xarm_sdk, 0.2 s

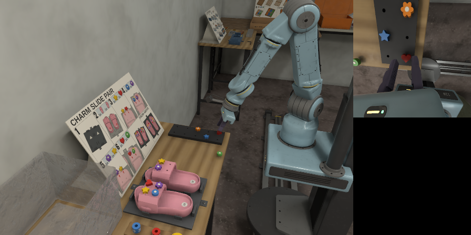R 397 126 50, 35 10 -93, 26 -96 -1, 30. Base. Camera 272 1150 673, 26 -82 -50, -95 -30 0
arm.set_servo_cartesian([397.0, 125.8, 50.0, -179.5, -21.7, 15.0])
arm.set_gripper_position(355)
base.move(0.0, 0.0, 0.0)

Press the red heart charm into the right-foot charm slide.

arm.set_servo_cartesian([400.0, 128.5, 35.0, -179.5, -21.8, 14.1])
